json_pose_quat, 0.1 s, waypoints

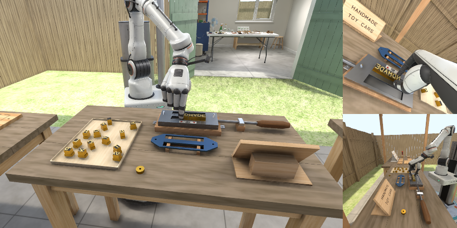R 564 142 919, 5 -2 -100, 93 -37 6, 6, tips 22 47 176, 22 85 178, 10 64 89, -14 61 80, -31 59 72. Base. Camera 1246 -40 1294, -86 17 -47, 20 98 -1
{"arm": {"position": [0.564, 0.142, 0.919], "rotation": [0.023, 0.827, 0.562, 0.018], "gripper": 0.006, "thumb": [0.022, 0.047, 0.176], "index": [0.022, 0.085, 0.178], "middle": [0.010, 0.064, 0.089], "ring": [-0.014, 0.061, 0.080], "little": [-0.031, 0.059, 0.072]}, "base": [0.000, 0.000, 0.000]}

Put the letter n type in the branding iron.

{"arm": {"position": [0.564, 0.141, 0.919], "rotation": [0.020, 0.827, 0.561, 0.014], "gripper": 0.011, "thumb": [0.022, 0.044, 0.177], "index": [0.022, 0.089, 0.178], "middle": [0.009, 0.063, 0.089], "ring": [-0.015, 0.061, 0.080], "little": [-0.030, 0.059, 0.073]}, "base": [0.000, -0.001, 0.000]}
